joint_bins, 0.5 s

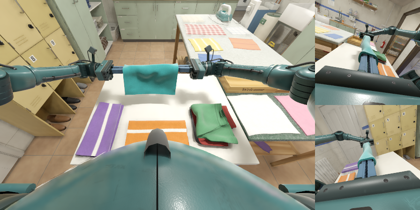R joints 83 34 -113 60 21 68 67, 569 -83 1022, 1 100 1, 100 -1 -10, 4. L joints 84 38 -118 56 23 76 67, 564 143 1018, 0 -100 1, -99 1 12, 4. Torso joints 413. Base. Head 0 52. Camera 105 0 1335, 62 0 -78, 0 -100 0

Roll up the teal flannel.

130 124 117 124 137 132 182 4 128 125 120 125 135 131 182 4 128 128 128 128 128 128
